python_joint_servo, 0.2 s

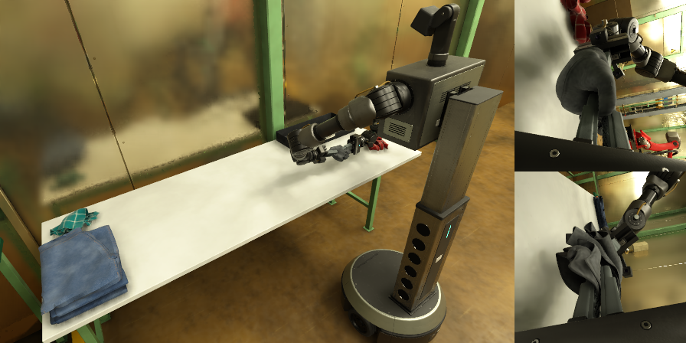R joints 28 21 -47 64 -52 35 95, 472 -19 103, 4 100 -5, -3 5 100, 4. L joints 54 27 -103 64 -6 59 -78, 469 50 110, -24 -96 -12, -50 1 87, 7. Torso joints 875. Base. Camera -567 1183 964, 72 -43 -54, -55 -83 -7
right.servo_j([0.488, 0.368, -0.823, 1.121, -0.904, 0.618, 1.664])
right.gripper.move(0.004)
left.servo_j([0.934, 0.470, -1.800, 1.117, -0.096, 1.024, -1.354])
left.gripper.move(0.007)
torso.move(0.875)
base.move(0.000, 0.000, 0.000)

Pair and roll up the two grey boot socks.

right.servo_j([0.487, 0.383, -0.820, 1.127, -0.911, 0.628, 1.663])
right.gripper.move(0.000)
left.servo_j([0.934, 0.469, -1.800, 1.117, -0.096, 1.023, -1.354])
left.gripper.move(0.005)
